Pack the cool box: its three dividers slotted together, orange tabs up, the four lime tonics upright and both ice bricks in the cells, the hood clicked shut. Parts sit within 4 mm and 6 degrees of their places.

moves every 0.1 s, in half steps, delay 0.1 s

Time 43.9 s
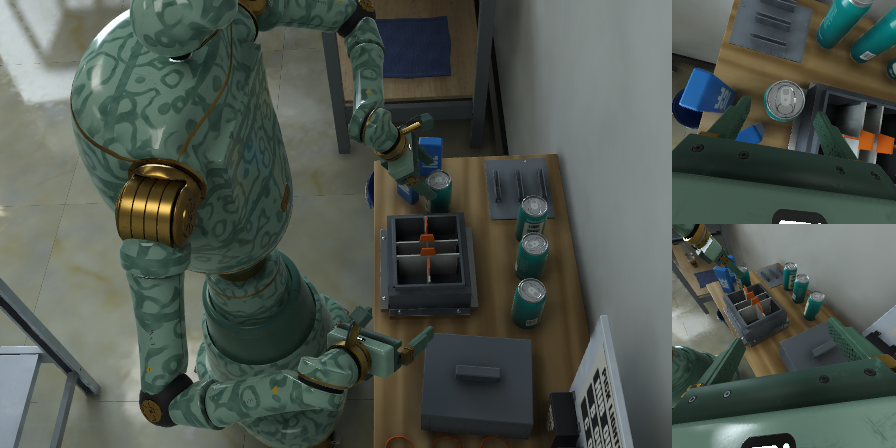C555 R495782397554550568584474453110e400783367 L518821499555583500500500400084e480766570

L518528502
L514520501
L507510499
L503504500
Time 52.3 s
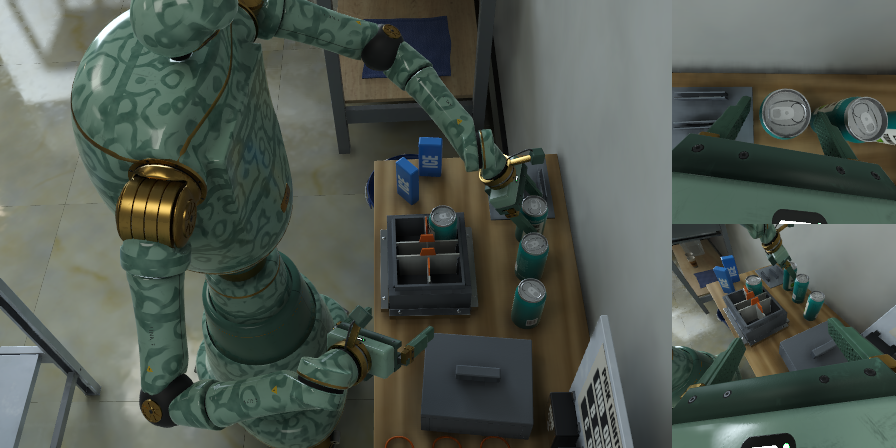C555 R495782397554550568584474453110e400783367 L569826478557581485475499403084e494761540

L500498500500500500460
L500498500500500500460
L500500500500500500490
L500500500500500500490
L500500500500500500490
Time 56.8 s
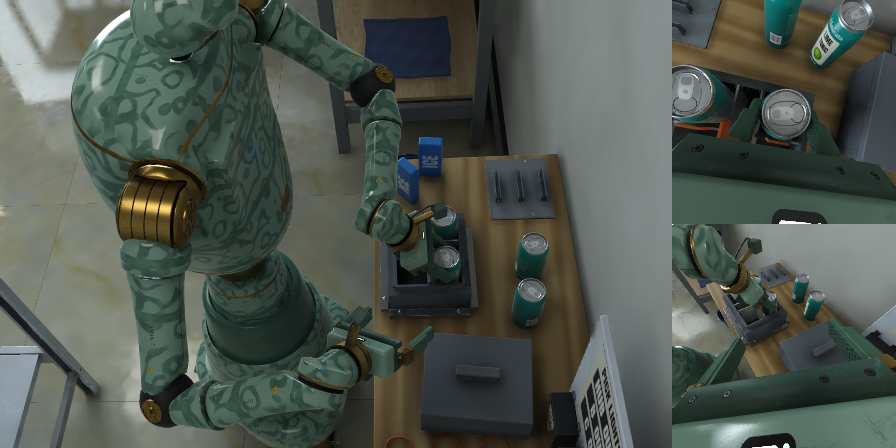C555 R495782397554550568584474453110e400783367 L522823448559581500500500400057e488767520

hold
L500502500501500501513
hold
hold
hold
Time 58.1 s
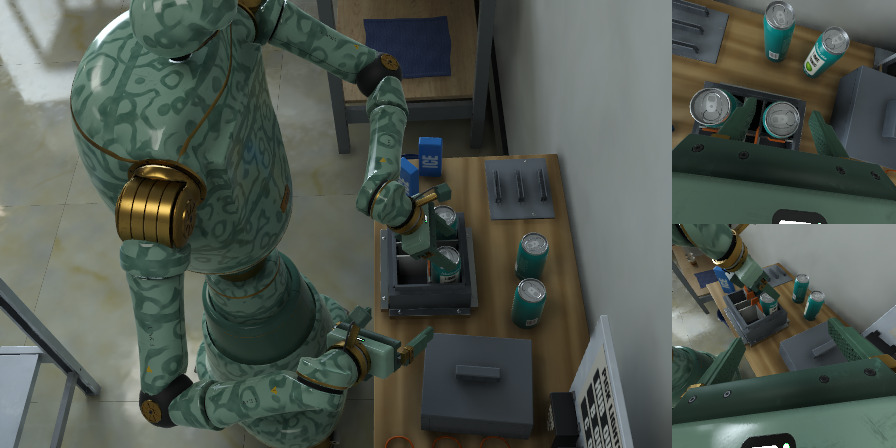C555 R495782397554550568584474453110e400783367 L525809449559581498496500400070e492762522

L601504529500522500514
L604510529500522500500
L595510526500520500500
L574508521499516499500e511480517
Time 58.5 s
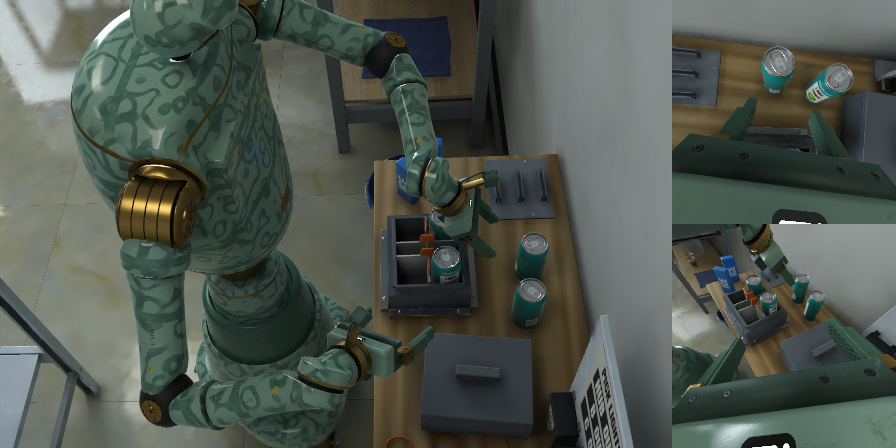C555 R495782397554550568584474452110e400783367 L546810455557581489481500402070e496757530

L550504516499512499500
L524502508
hold
hold
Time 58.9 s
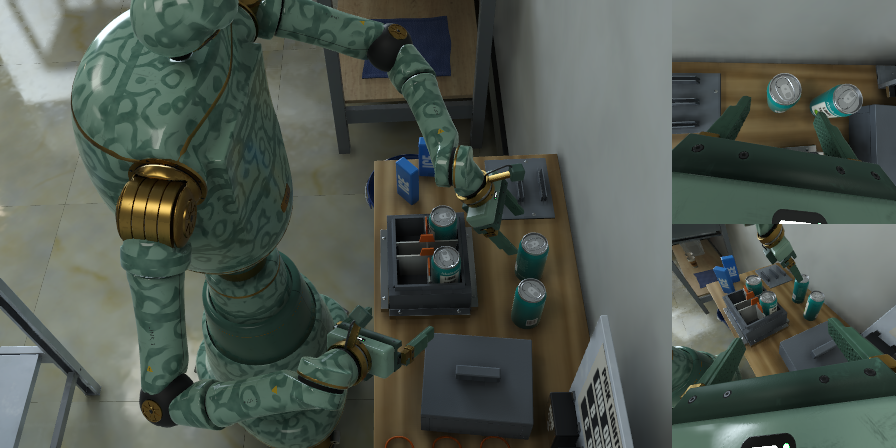C555 R495782397554550568584474453110e400783367 L555811458557581485474500403084e497754532

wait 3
L508510500
L517522498
L524534494
L531540493
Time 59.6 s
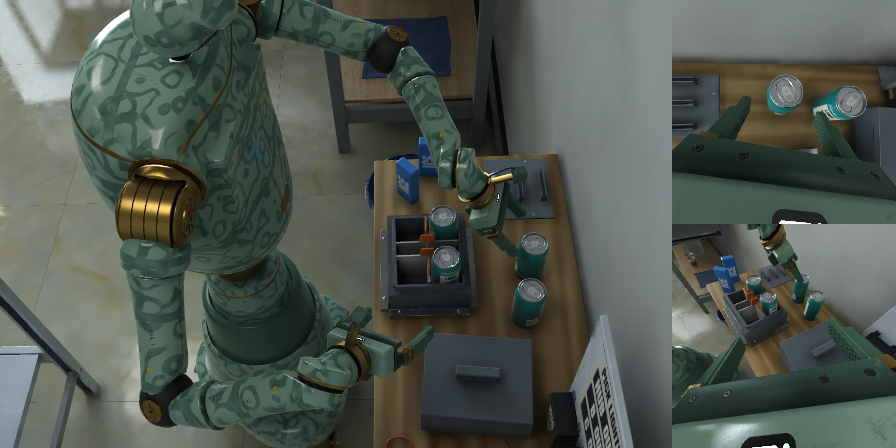C555 R495782397554550568584474453110e400783367 L557814458557581485475500403084e497755530

L531540493
L527538494
L520530495
L513520496
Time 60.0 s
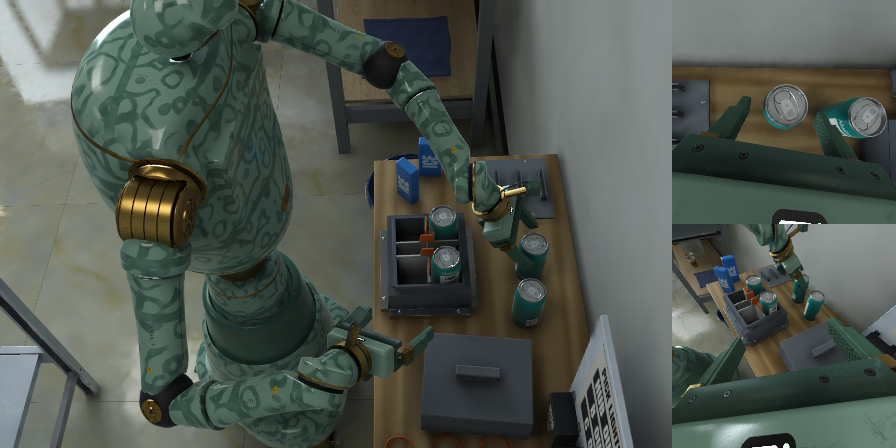C555 R495782397554550568584474453110e400783367 L564823456557581485475500403084e495757522

L507510496
L504504499
hold
L499500501
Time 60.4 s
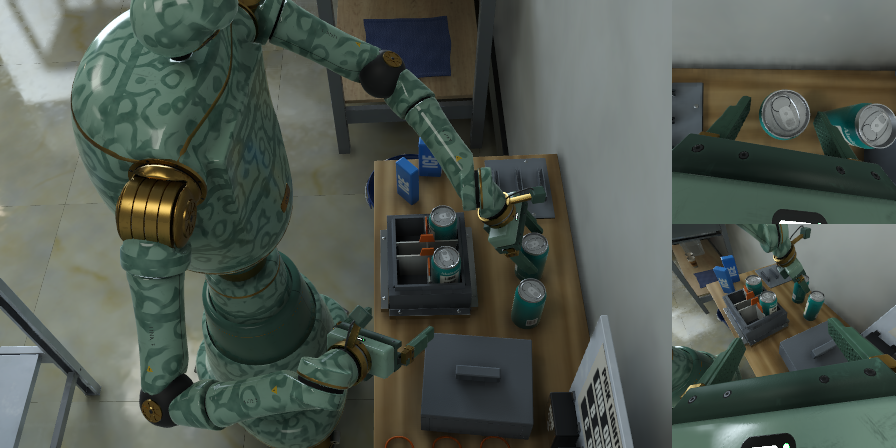C555 R495782397554550568584474453110e400783367 L566826455557581485474500403084e493758518

L499500501500500500460
L499500501500500500460
L500500500500500500460
hold
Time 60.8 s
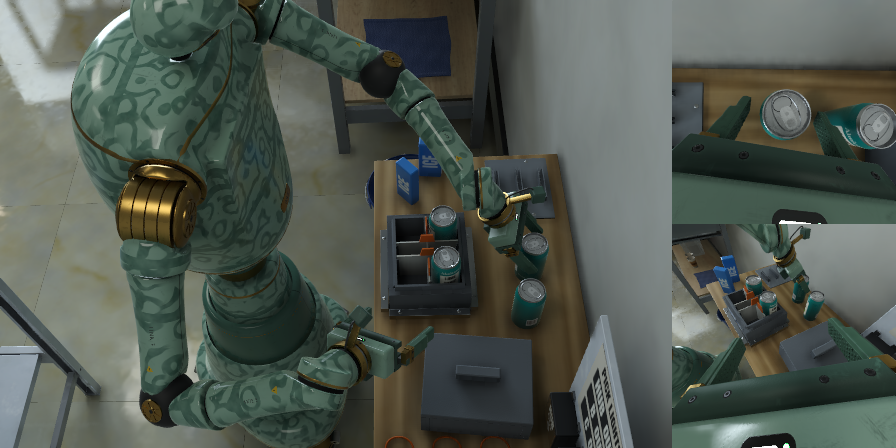C555 R495782397554550568584474453110e400783367 L566826455557581485474500403084e493758518

hold
L500498500500500500460
L499498501500500500490
L499498501500500500490
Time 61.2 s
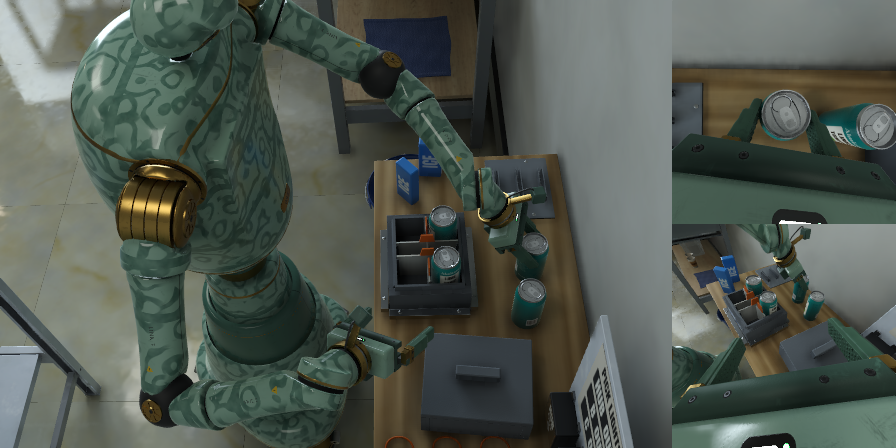C555 R495782397554550568584474453110e400783367 L566826455557581485474500403057e493758518

L500498500500500500490
hold
hold
hold
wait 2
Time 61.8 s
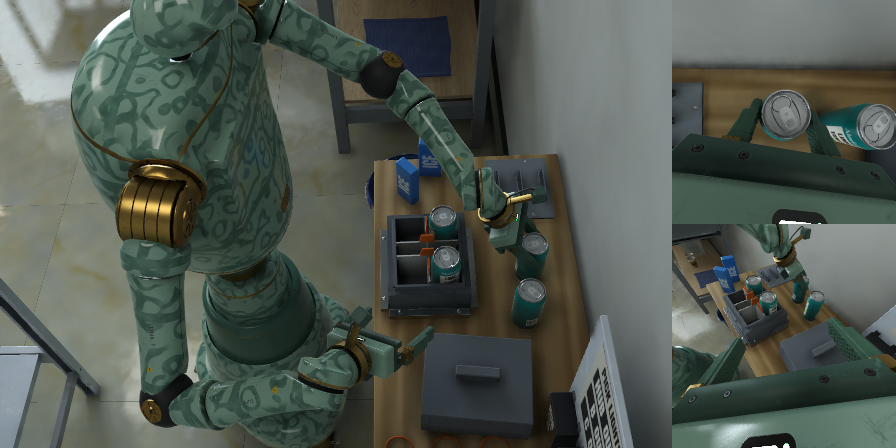C555 R495782397554550568584474453110e400783367 L566826455557581485474500403057e493758518

hold
L499496501
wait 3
L500480500
L497462500
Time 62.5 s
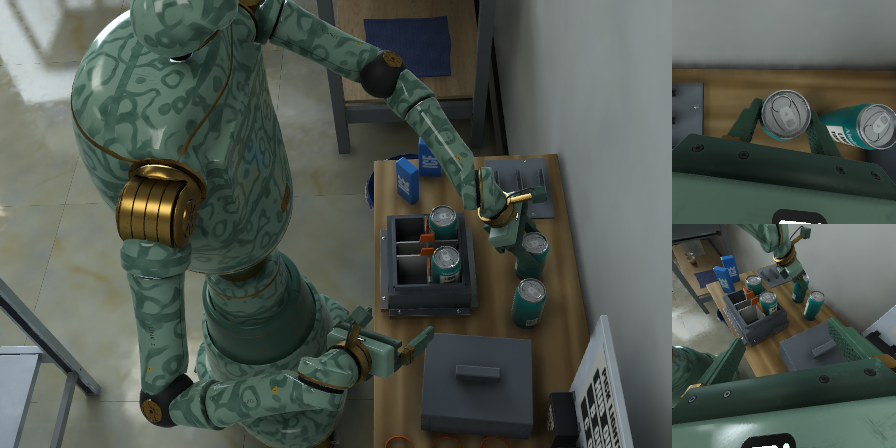C555 R495782397554550568584474453110e400783367 L566826456557581485474500403057e493758518

L492438500e519474532
L482418498e523468536
L468410497500498500500e520468536
L454414494500494500500e514472530
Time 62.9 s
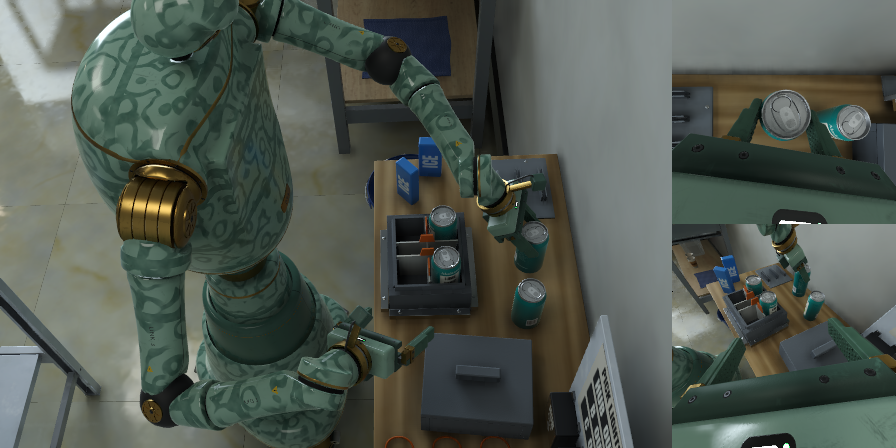C555 R495782397554550568584475453110e400783367 L564814455557581485474500403057e497753524

L438422492500492500500e511478520
L425432490500490500500e507484513
L417442490500488500500e506486503
L411454490500488500500e503490494
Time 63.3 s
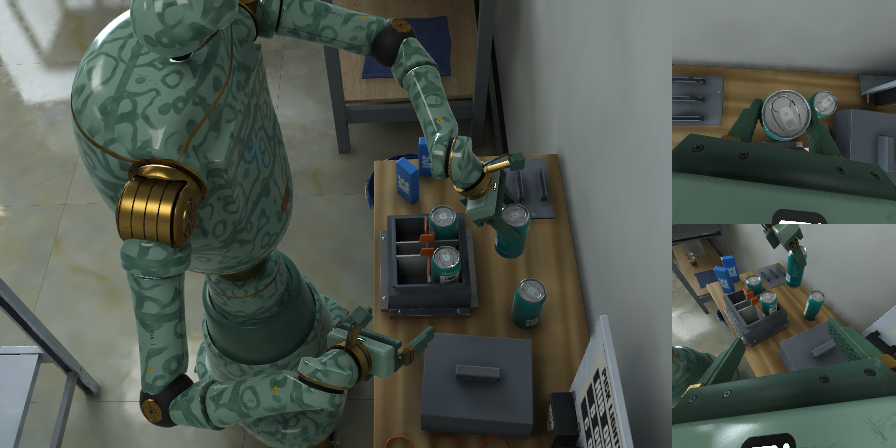C555 R495782397554550568584474453110e400783367 L549795453558581489481500402057e500747530

L407462488500488500500e502494487
L404470488500488500500e499496479
L401482488501488501500e497498470
L399492488501488501500e496498463
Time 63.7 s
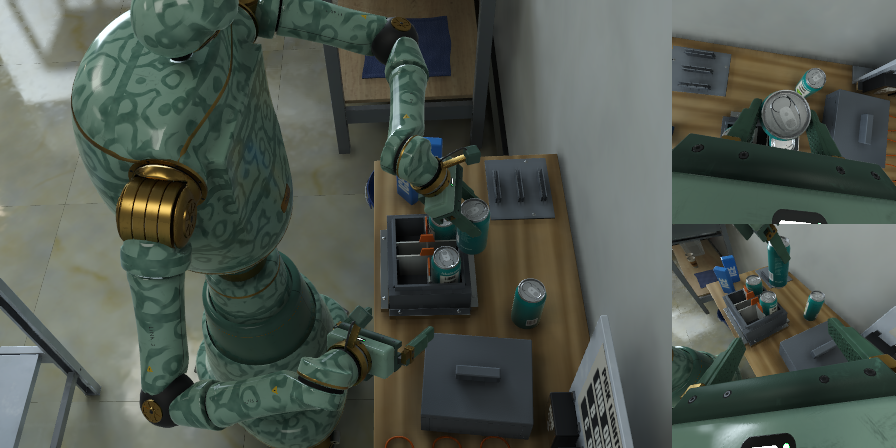C555 R495782397553550568584475453110e400783367 L532789451558581493489500401057e500747527

L401500488500488500500
L411504490500488500500
L431504493500492500500
L454502494500494500500
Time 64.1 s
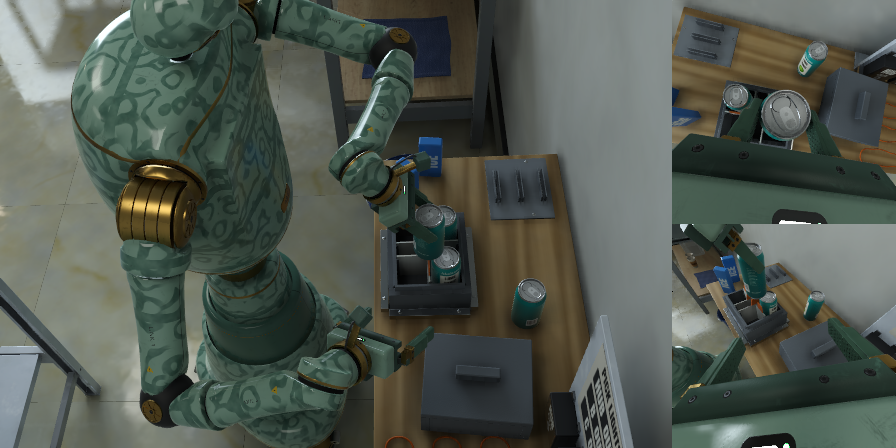C555 R495782397554550568584475453110e400783367 L511788449558581498497500400057e499746519

L475500496
hold
hold
hold
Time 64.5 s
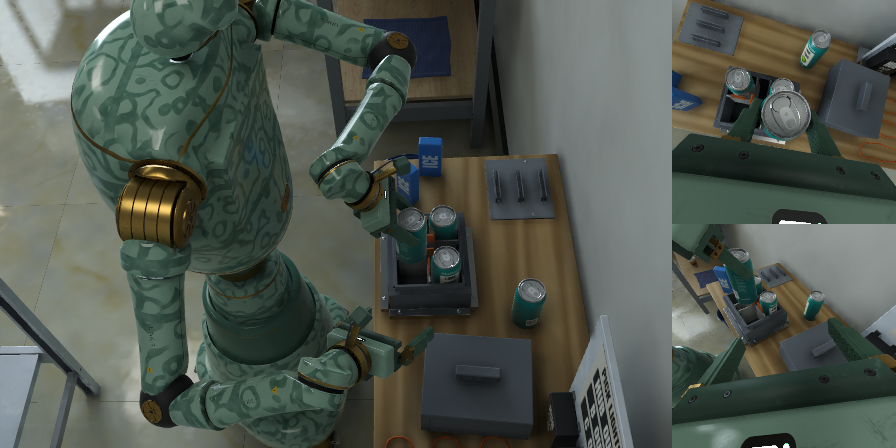C555 R495782397554550568584474453110e400783367 L505789448558581500500500400057e498745516

L499510501
L500522500
L500536500
L499548501
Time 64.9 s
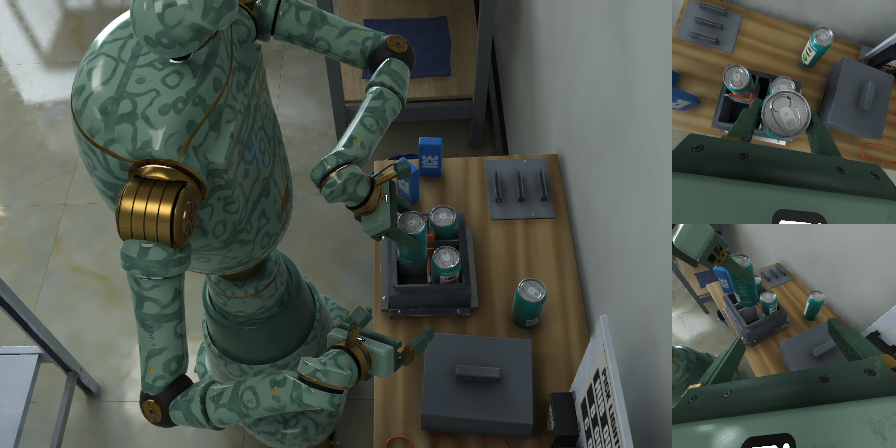C555 R495782397554550568584474453110e400783367 L505792448558581500500500400057e498747516

L499554501
L499556501
L499556501
L497556500
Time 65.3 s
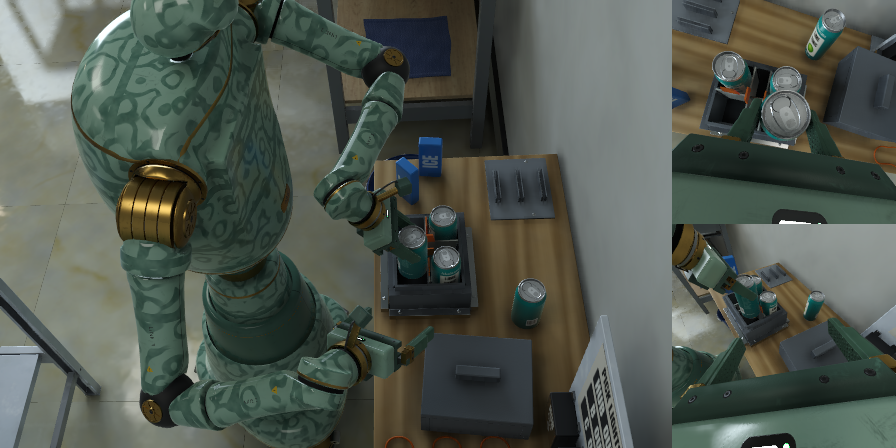C555 R495782397554550568584474453110e400783367 L505805448559581500500500400057e495754517

L497556500
L497554500
L499546501
L499536501
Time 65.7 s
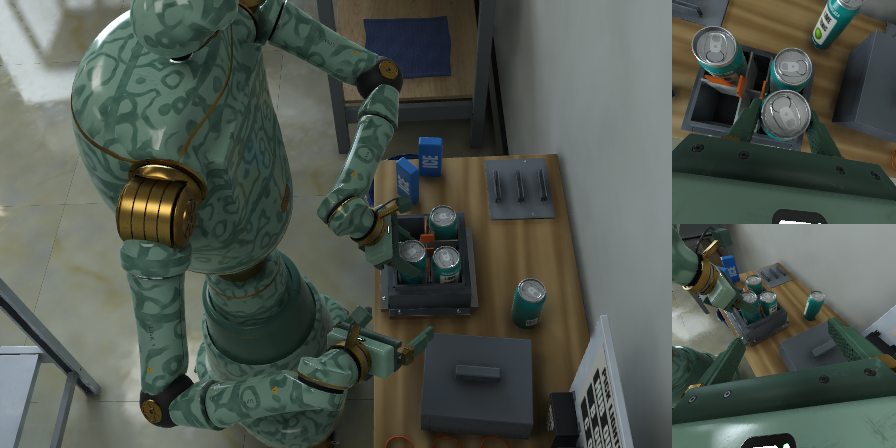C555 R495782397554550568584474453110e400783367 L505817448559581500500500400057e492760517

L497526500
L497516500
L499506501
hold
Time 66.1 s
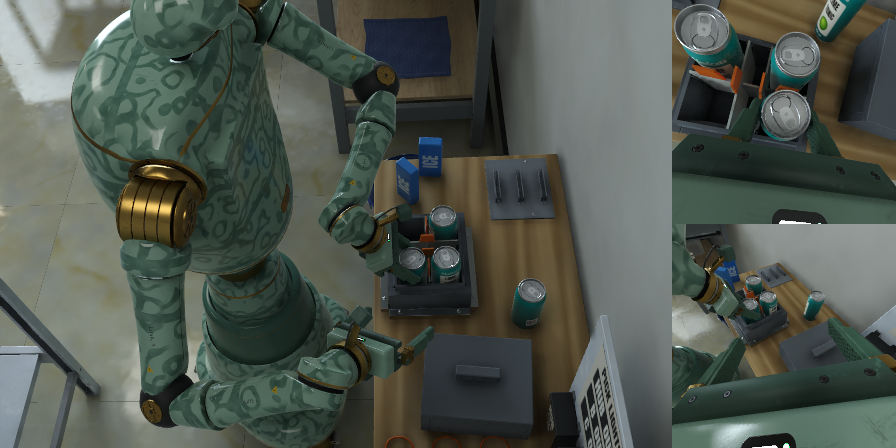C555 R495782397554550568584474453110e400783367 L505823448559581500500500400057e490763517

hold
L500502500500500500513
hold
hold
hold
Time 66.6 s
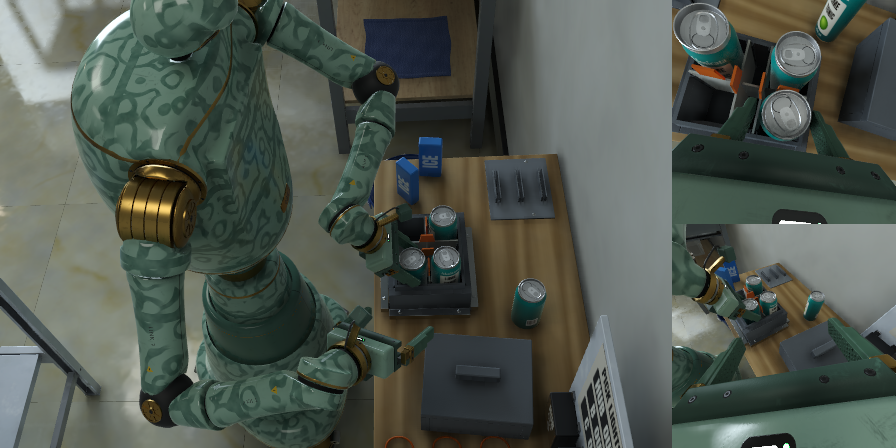C555 R495782397554550568584474453110e400783367 L505823448559581500500500400070e490763517

L499492501
L497480503
L496460501
L492436500e514474498
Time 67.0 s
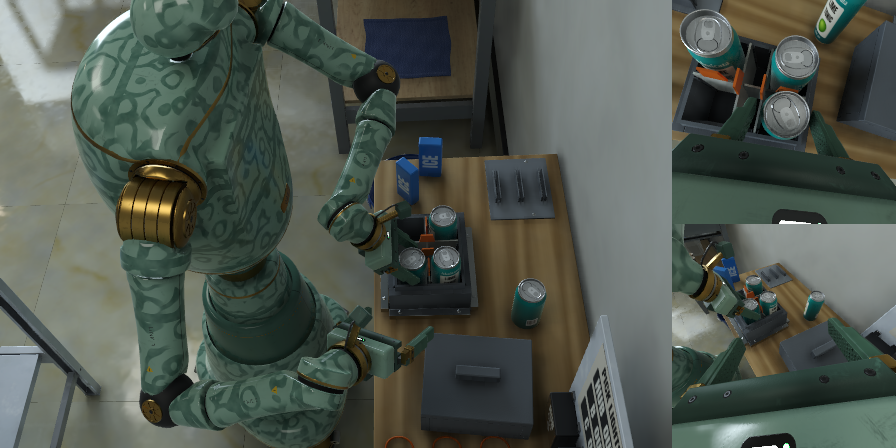C555 R495782397554550568584474453110e400783367 L505820448558581500500500400070e490763517

L498432515
L513444540501502501500
L526462569501504501500
L535476588501504501500
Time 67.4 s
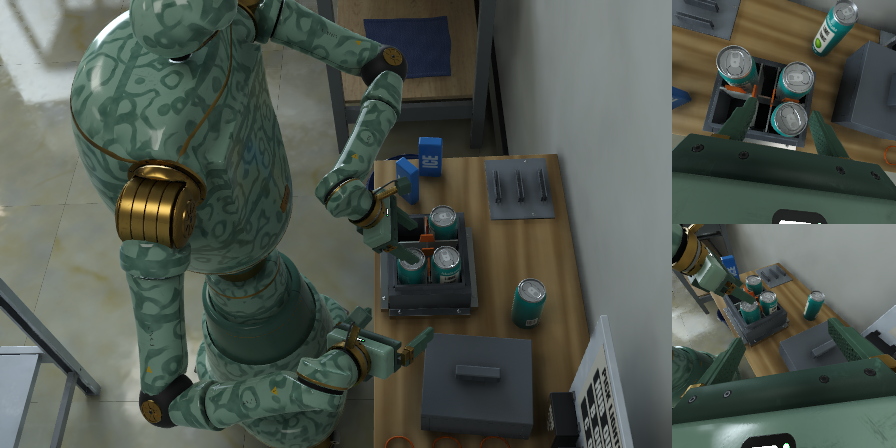C555 R495782397554550568584474453110e400783367 L506807454558581499498500400070e494757521

L538484596501504501514
L538484599501504501500
L536486598501504501500
L538486596501504501500
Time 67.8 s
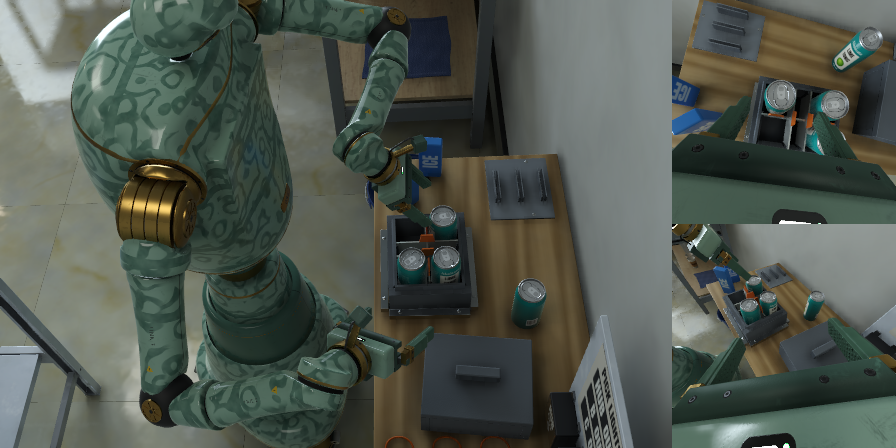C555 R495782397554550568584474453110e400783367 L514803475557582497495500400084e497753544

L538486596501506501500e482466607
L536486598501506501500e472462605
L536486598500504503500
L538484596500504503500
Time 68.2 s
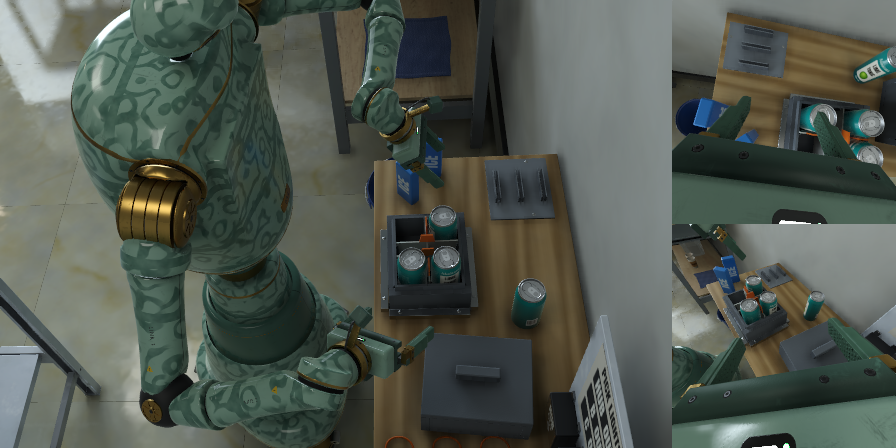C555 R495782397554550568584474453110e400783367 L522800496556583495490500400084e493746567

L538484596501504501500
L538484596501504501500
L535486593501504501500
L532486590499506501500
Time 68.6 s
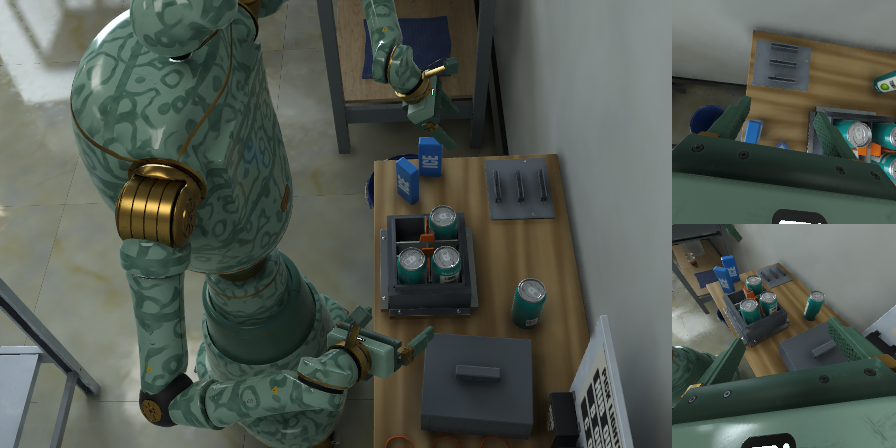C555 R495782397554550568584474453110e400783367 L530797517555584493487500401084e482739587

L528488577
L521492557500502500500
L513494532
L505496512
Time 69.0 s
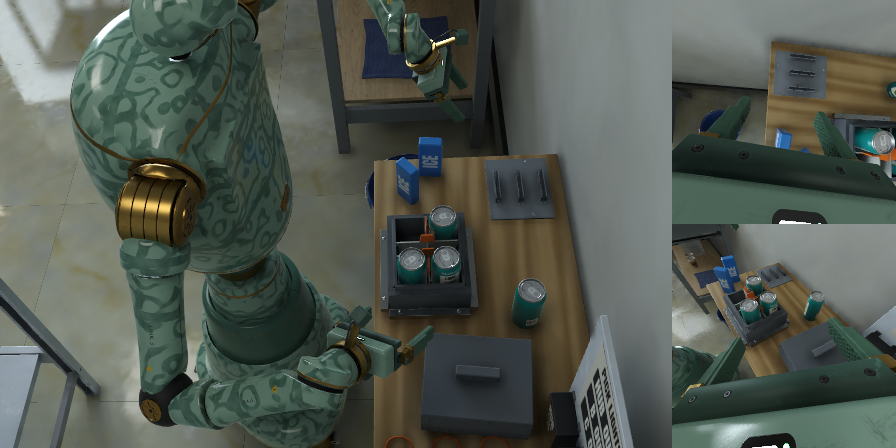C555 R495782397554550568584474453110e400783367 L535795532554584491484500401084e471734598

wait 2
L500500500
hold
R501498501
R504492504503500497500
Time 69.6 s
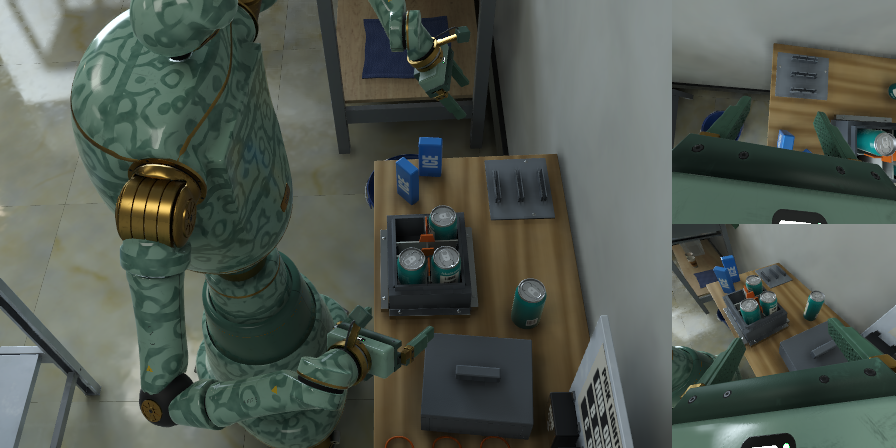C555 R495782397554550568584474453110e400783367 L536794533554584491484500401084e470734598

R508484512507500493500e504500499
R514476517512500492500e504498496
R518468522516500491500e507498496
R519460526519500488500e510498496
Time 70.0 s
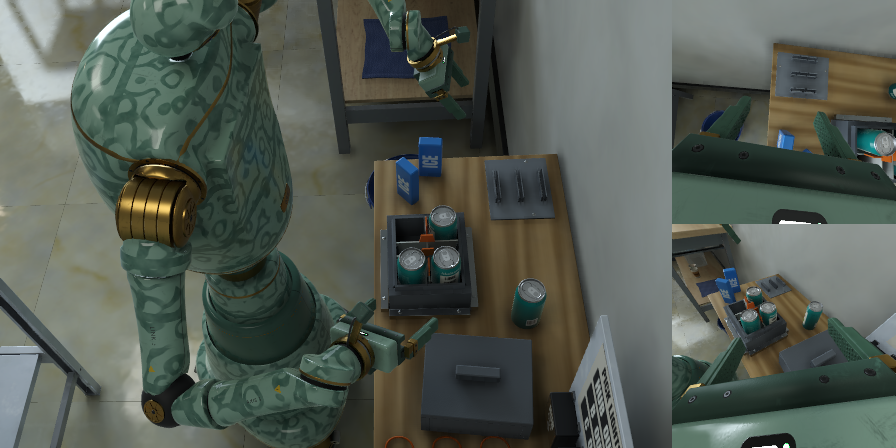C555 R498778400556543571583474451110e401783367 L536794532554584491484500401084e470734598

R522452529523500487500e511500498
R526440531530502486500e514500498
R527432532536502486500e514498498
R529426531540504487500e517498498
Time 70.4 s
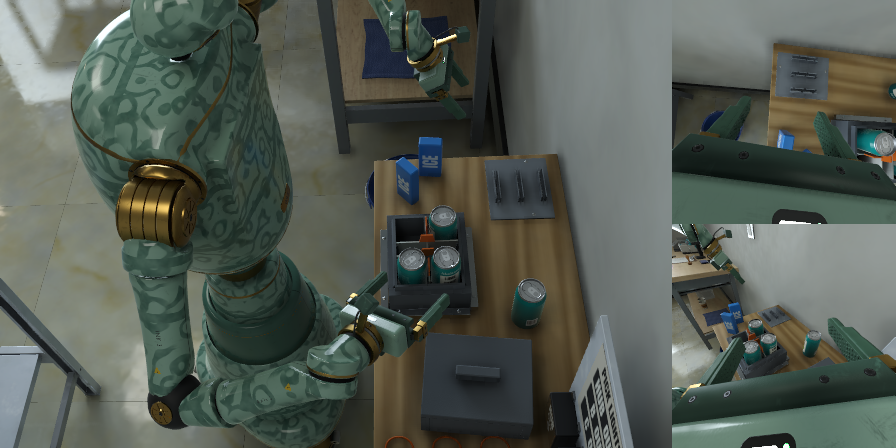C555 R503767407559523577580476445110e403782366 L536794532554584491484500401084e470734598

R529418525544506489500e519498496
R529414519551506491500e519498496
R532412511557508494500e519496496
R535414500561510501500e521496497
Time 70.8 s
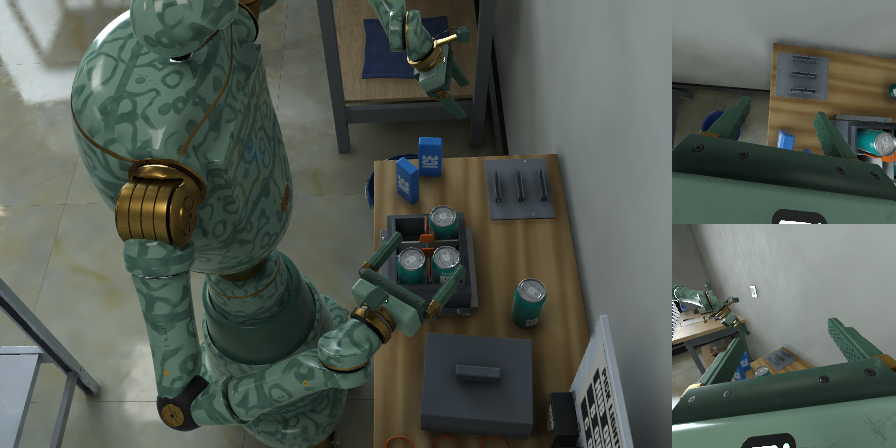C555 R510749412563491577577492436110e408781365 L536794532554584491484500401084e470734598

R537420490565510508500e521496497
R542430477567512514500e521496497
R549446468570514519500e523494495
R555468462571514527500e524494497
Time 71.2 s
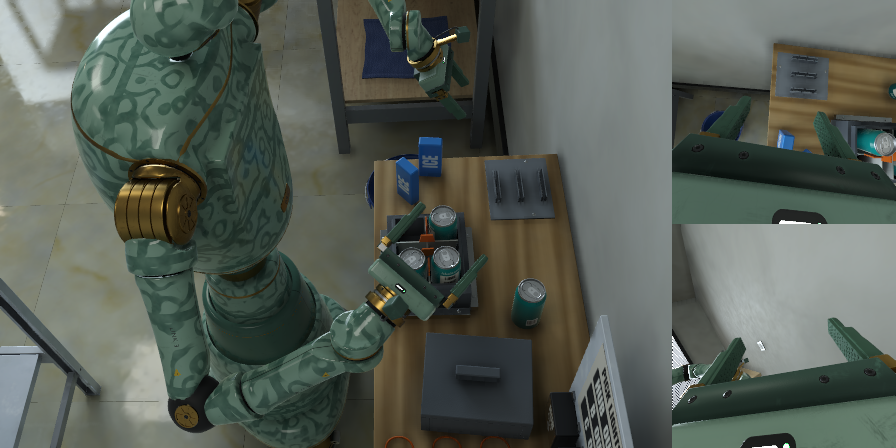C555 R520731408573460556569536437110e414779363 L536794532554584491484500401084e470734598

R557492461567514534500e523492495
R549512465554514537500
R536528477538512535500
R527542488527508535500e506488489
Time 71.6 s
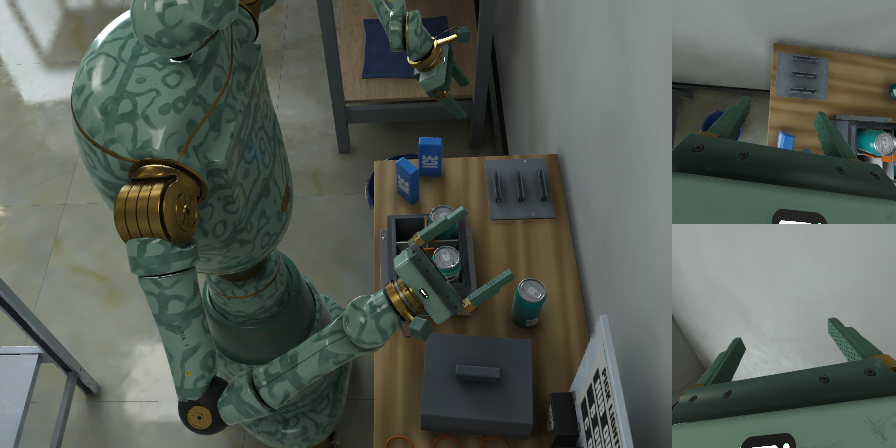C555 R530732401586462534551571452110e418777361 L536794532554584491484500401084e470734598

R523556498521506540500e505486487
R518568508514502544500e505484487
R511578517510498548500e505484487
R502588517516496556500e505484487
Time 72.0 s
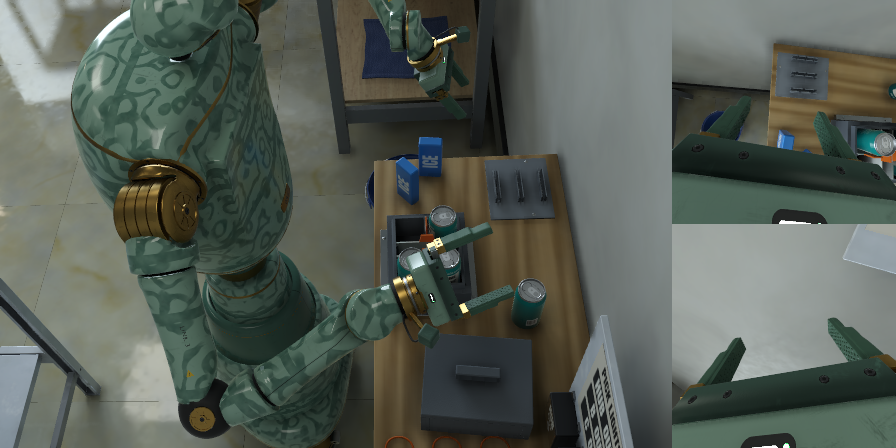C555 R535745402595485528525589462110e419774359 L536794533554584491484500401084e470734598

R497590503540502567500e506490492
R493580487563514570500e507498499
R488568478571524568500e507502504
R481560480569530562500e507504507
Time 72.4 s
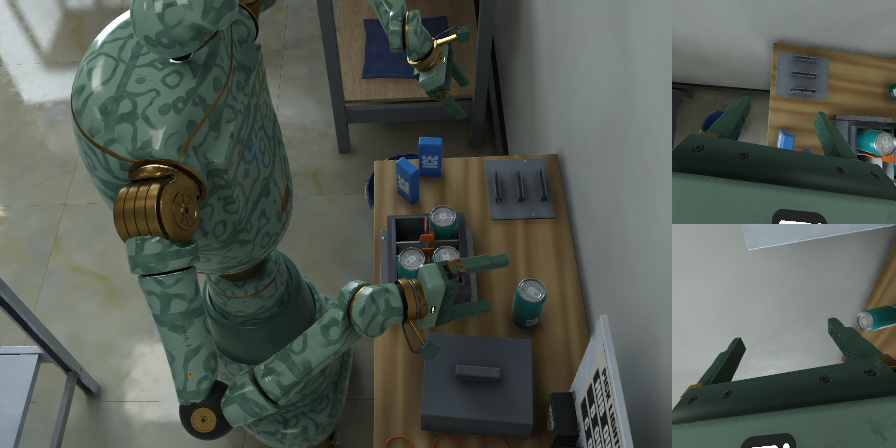C555 R534764401594523525477597496110e420773358 L536794532554584491484500401084e470734598

R475554482563532559500e507506507
R471548486558534553500e508506509
R468542489552534550500e507506507
R466538490546532547500e507506507
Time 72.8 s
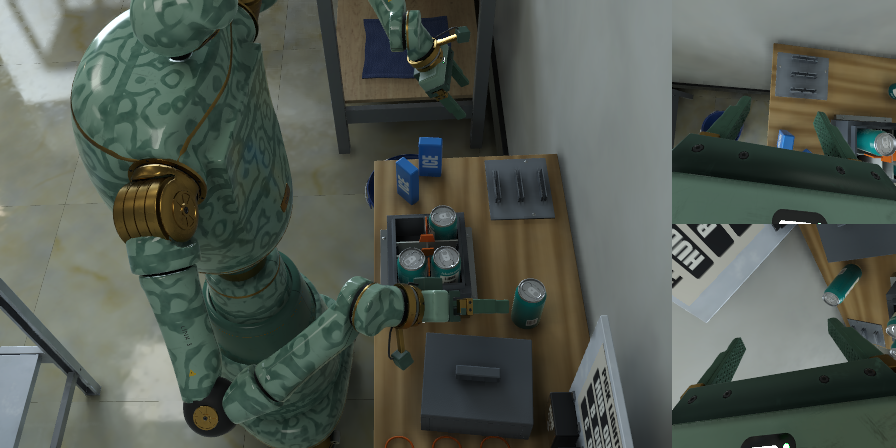C555 R529775398584551520446570547110e421774360 L536794532554584491484500401084e470734598

R465534492540532542500e507506507
R463528493534532539500e505506506
R465524495530530535500e505506506
R468518495526526531500e505504506
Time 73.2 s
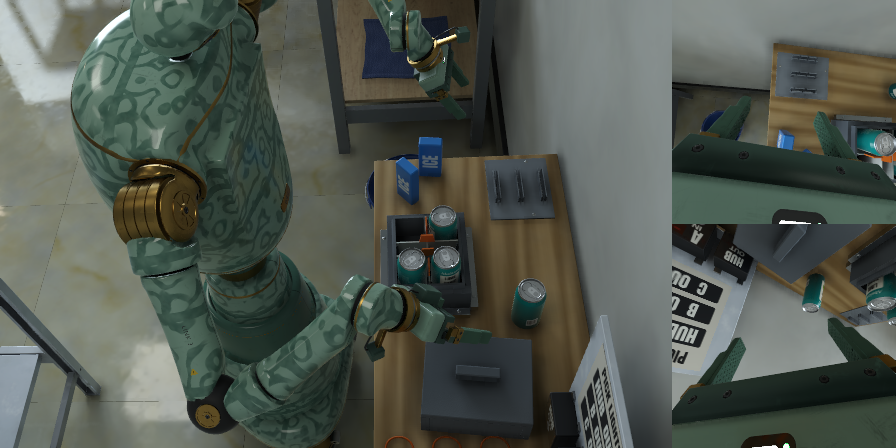C555 R521782396569569520445534576110e422776361 L536794532554584491484500401084e470734598

R469516496522524529500e507504504
R472514496518522525500e506502503
R476510495513520520500e504502504
R479508495511516517500e504502504
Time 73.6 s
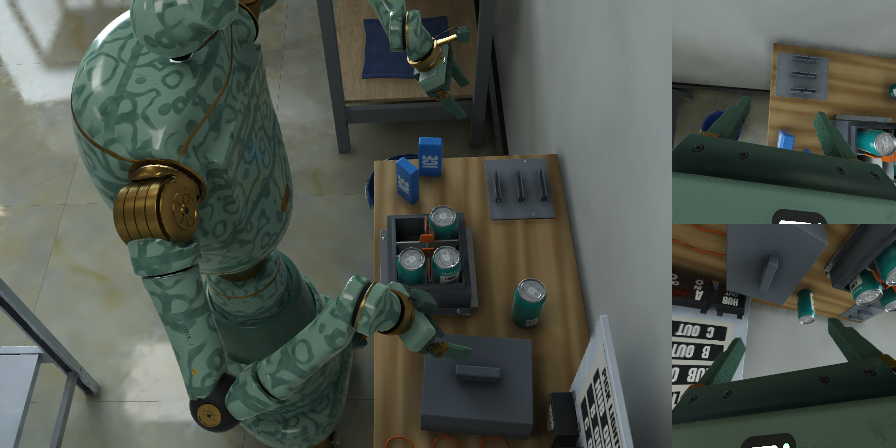C555 R514786395558579520455511589110e423777362 L536794532554584491484500401084e470734598

R483506497509514516500e506502503
R486504497507510513500e504500502
R490502498504506507500e501500501
R494500500501504504500
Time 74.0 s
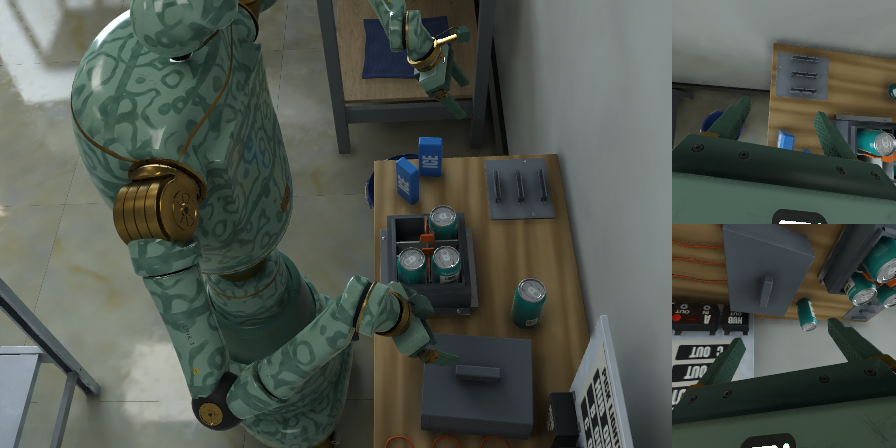C555 R511787394552583520463501593110e423777363 L536794532554584491484500401084e470734598

R497500500
hold
hold
R510504510500504500500
R522512521501506499500
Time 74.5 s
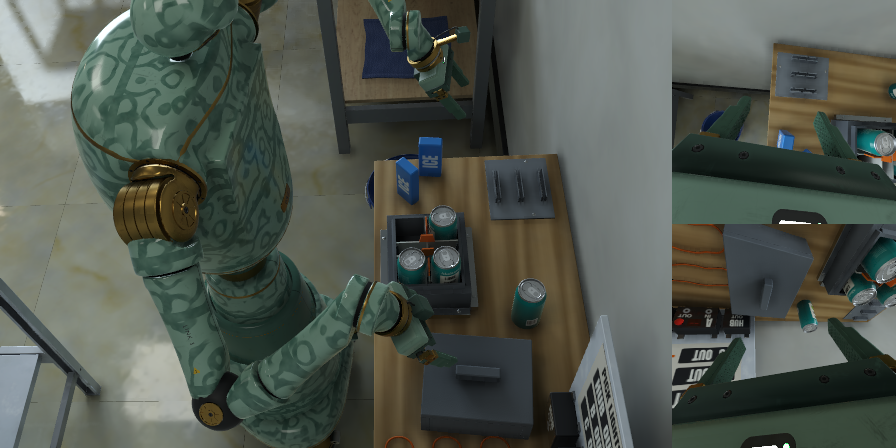C555 R510787394551584519464500593110e423777363 L536794532554584491484500401084e470734598

R540522534500510497500
R551532546499514499474e543530555
R559536554500516497500e549530567
R564538557500518497500e547526571
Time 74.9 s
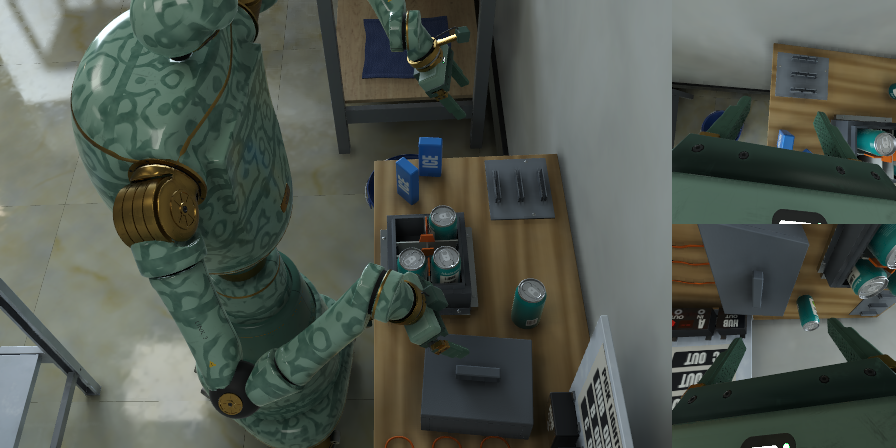C555 R520793403553584515473500596084e433783374 L536794532554584491484500401084e470734598

R564538557500518497500
R566538559500518497500
R564540560502518496500
R563538559500516494500
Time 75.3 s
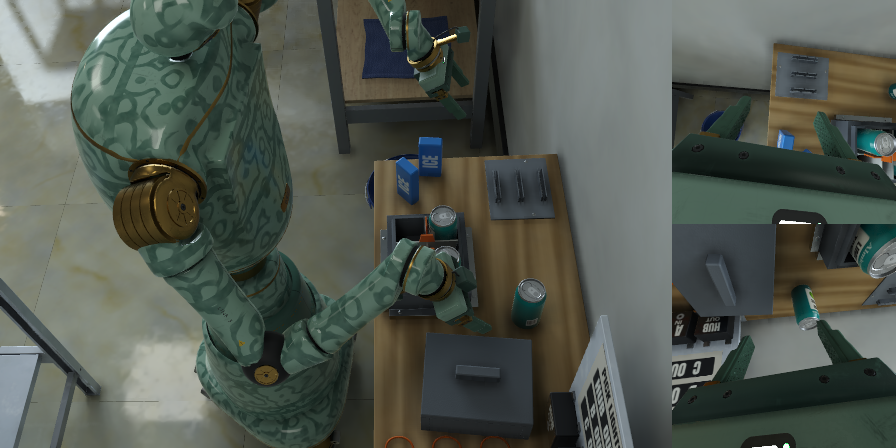C555 R533801414555583509484500599084e441785386 L536794532554584491484500401084e470734598

R560536556500516494500
R555532550500516494500
R542524540502512496500
R527516526500508497500
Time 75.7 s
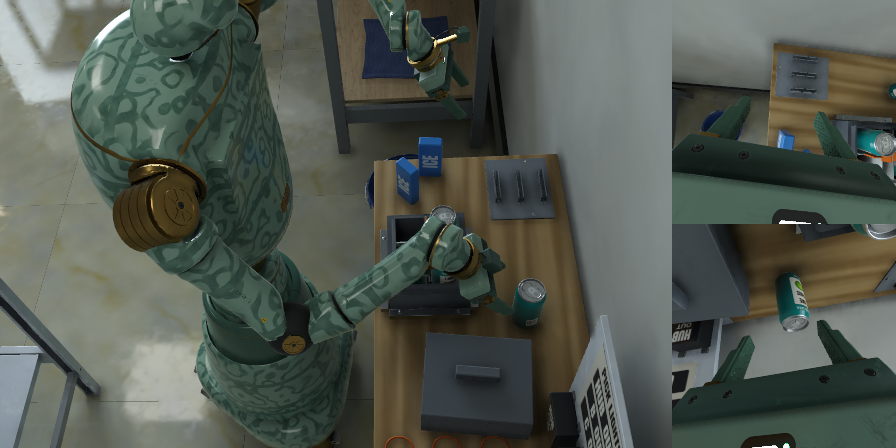C555 R546809426558581502496500600084e450785399 L536794533554584491484500401084e470734598

R512508513
hold
hold
R500500500
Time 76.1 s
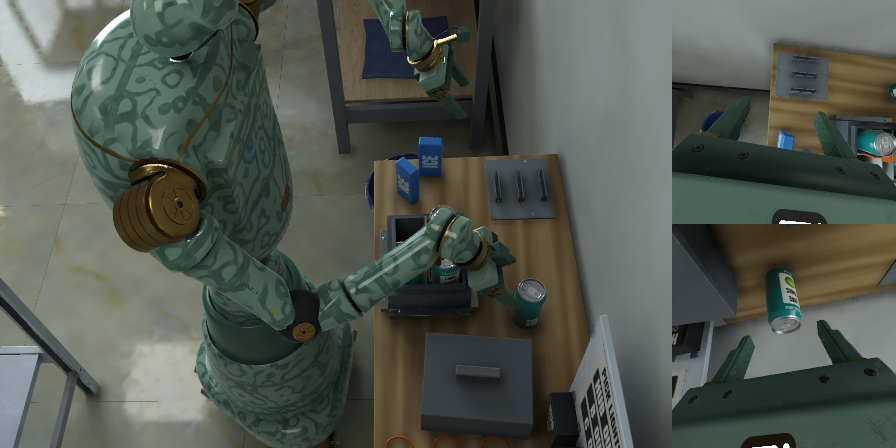C555 R550811429559581500500500600084e452784403 L536794532554584491484500401084e470734598

hold
R500500500
R506510500
R514524501
R523536501
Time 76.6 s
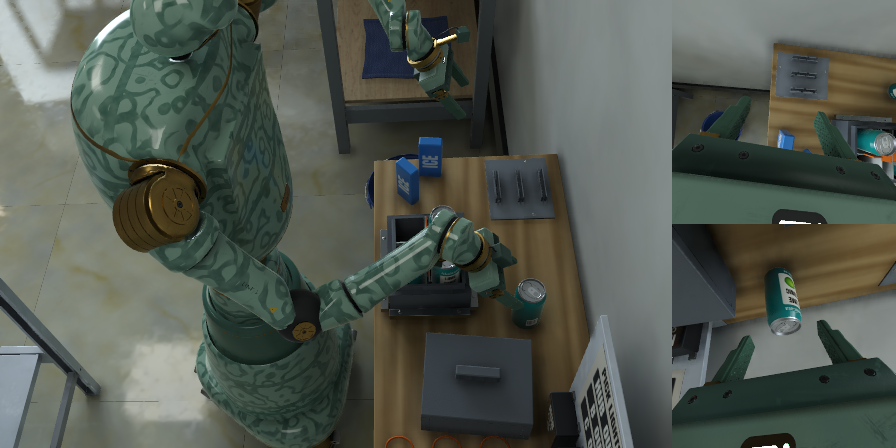C555 R551813429559581500500500600084e453784403 L536794533554584491484500401084e470734598

R528544501
R530542500500500500500
R526538498
R518528499
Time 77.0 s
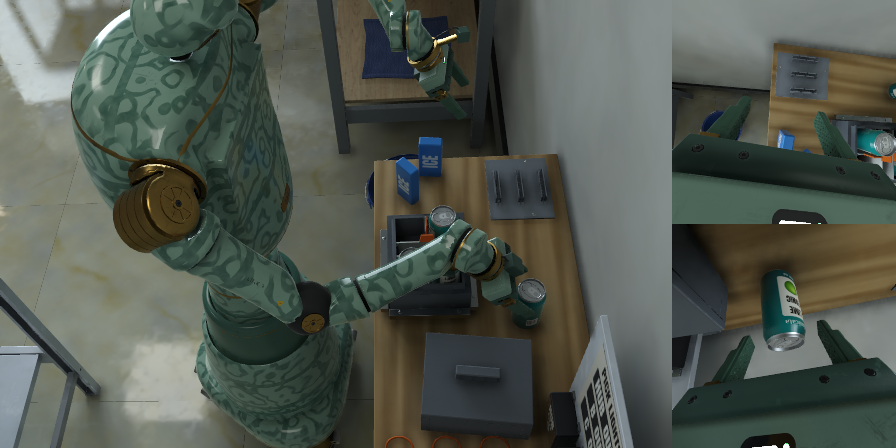C555 R557822430559581500500500600084e456781405 L536794533554584491484500401084e470734598

R513520499
R508510500
R503504500
R500500500
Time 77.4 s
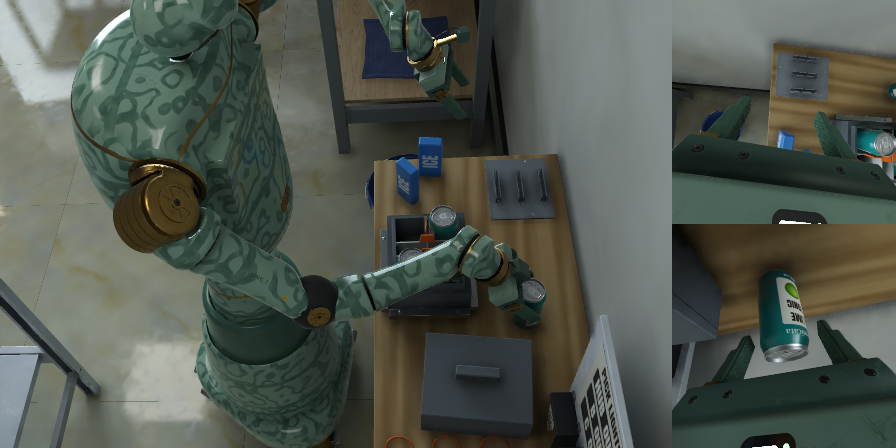C555 R560826430559581500500500600084e459779406 L536794533554584491484500401084e470734598

hold
R500500500500500500460
R500500500500500500460
R500498500500500500460
R500498500500500500490
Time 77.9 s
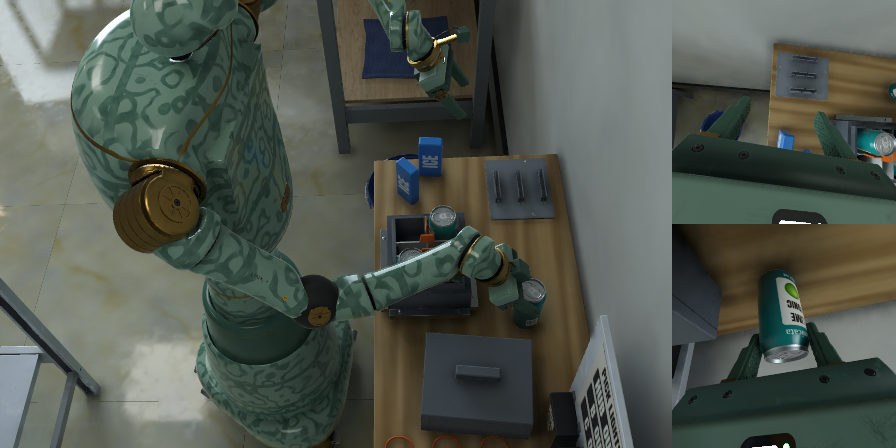C555 R560826430559581500500500600057e459779406 L536794532554584491484500401084e470734598

R500498500500500500490
R499498501500500500490
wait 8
R499496499e502496490
Re505492482
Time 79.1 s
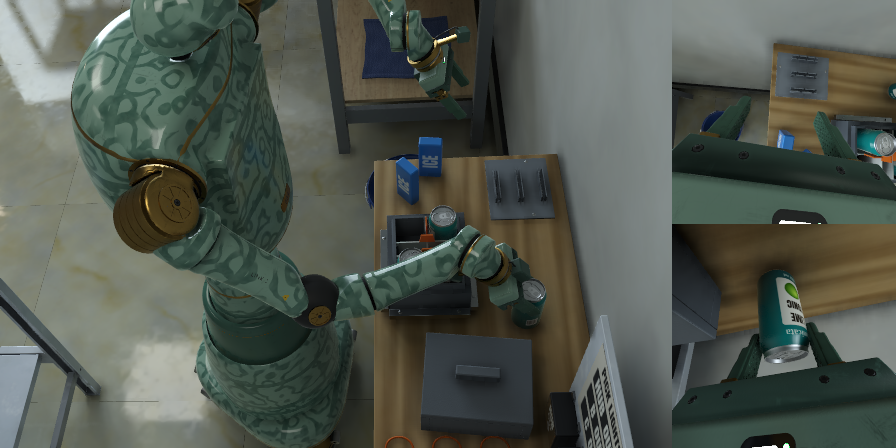C555 R560826430559581500500500600057e459779407 L536794532554584491484500401084e470734598

R500496500e508488479
R500490500e508488479
R497472500
R496446501
